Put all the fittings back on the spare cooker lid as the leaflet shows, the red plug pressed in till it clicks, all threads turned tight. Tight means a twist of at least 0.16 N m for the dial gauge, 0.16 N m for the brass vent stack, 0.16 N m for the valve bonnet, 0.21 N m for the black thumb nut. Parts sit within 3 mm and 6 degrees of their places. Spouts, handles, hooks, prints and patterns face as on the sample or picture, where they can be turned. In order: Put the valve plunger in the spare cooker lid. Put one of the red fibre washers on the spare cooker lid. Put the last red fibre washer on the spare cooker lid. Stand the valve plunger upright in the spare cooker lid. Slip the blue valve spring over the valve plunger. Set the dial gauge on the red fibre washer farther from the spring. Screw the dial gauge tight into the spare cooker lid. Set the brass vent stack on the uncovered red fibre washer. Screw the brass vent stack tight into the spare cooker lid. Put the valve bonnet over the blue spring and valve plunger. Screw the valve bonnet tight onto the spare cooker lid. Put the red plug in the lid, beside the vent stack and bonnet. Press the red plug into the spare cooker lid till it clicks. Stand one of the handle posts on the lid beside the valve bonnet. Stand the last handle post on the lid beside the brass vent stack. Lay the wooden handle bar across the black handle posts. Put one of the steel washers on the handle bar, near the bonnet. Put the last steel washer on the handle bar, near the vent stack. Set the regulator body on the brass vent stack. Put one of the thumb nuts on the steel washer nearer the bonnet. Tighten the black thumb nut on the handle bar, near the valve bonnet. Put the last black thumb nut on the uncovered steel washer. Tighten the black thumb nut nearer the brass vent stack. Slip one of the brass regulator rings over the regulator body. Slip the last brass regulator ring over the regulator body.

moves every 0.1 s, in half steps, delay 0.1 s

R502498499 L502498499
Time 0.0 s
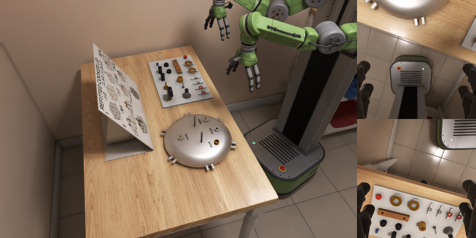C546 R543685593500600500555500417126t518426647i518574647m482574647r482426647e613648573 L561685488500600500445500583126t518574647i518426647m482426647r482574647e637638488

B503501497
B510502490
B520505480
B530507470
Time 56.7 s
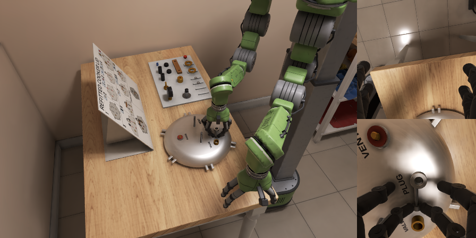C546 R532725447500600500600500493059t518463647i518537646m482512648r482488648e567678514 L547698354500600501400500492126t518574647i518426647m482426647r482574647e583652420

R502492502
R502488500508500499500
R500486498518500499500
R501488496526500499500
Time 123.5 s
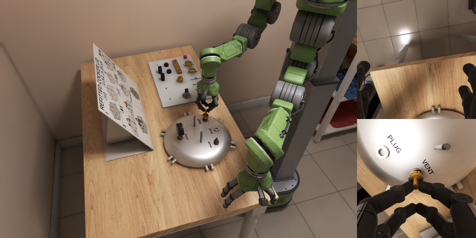C546 R523712473500600500404500528004t518490646i518510646m482504647r482494647e571659533 L547698354500600501400500492126t518574647i518426647m482426647r482574647e583652420

R501504504
R500506502
R502506502
R502506502
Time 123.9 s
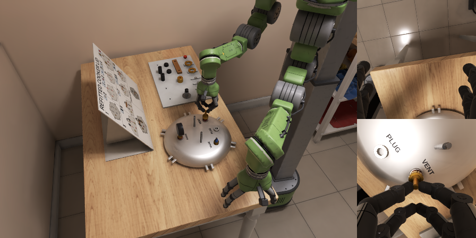C546 R523713473500600500404500528004t518490646i518510646m482504647r482494647e572660533 L547698354500600501400500492126t518574647i518426647m482426647r482574647e583652420

R502506502
R502506502
hold
hold
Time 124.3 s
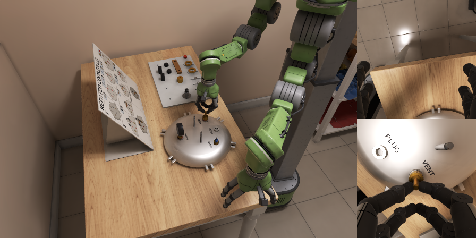C546 R523715473500600500404500528004t518490646i518510646m482504647r482494647e572660533 L547698354500600501400500492126t518574647i518426647m482426647r482574647e583652420

R508500499500546500500t500510495i500484492m500480489r500519490
R515500495500594498500t500512494i500481491m500478487r500522488
R517498491500610500500t500514493i500479489m500475485r500525486
R514498487500612500500t501515493i500477488m500473484r500527484
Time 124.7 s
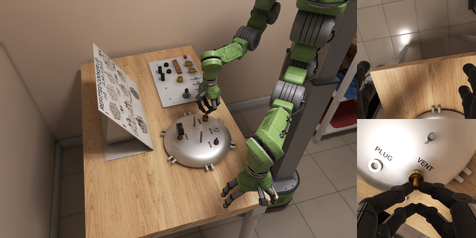C546 R525715472500600500433500575003t518490645i518509645m482504647r482494647e572663533 L547698354500600501400500492126t518574647i518426647m482426647r482574647e583653420

R510498486500610500500t501517491i500474485m500471481r500530481
R507498484500610500500
R503500483498612500500t500517491i500475486r500529482
R499498484498612500500
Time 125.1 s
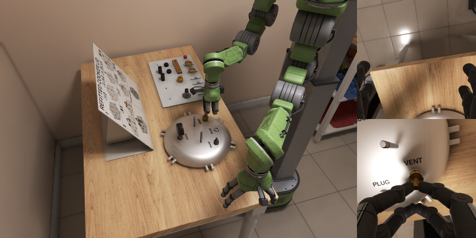C546 R526715468500600500511500599003t518491645i518509645m482504646r482494647e571667530 L547698354500600501400500492126t518574647i518426647m482426647r482574647e583652420

R495498485500612500500
R491500485500610500500
R490498490500610500500
R486498492500612500500
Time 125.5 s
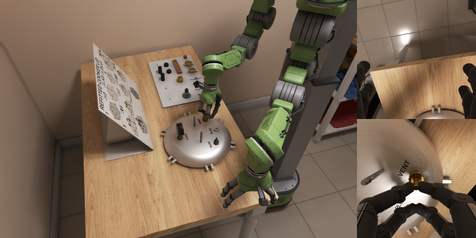C546 R524715465500600500581500559003t518490645i518509645m482504646r482494647e568670526 L547698354500600500400500492126t518574647i518426647m482426647r482574647e583653420

R485500495498612500500
R484498499498612500500
R484498503500610500500
R483498507500610500500
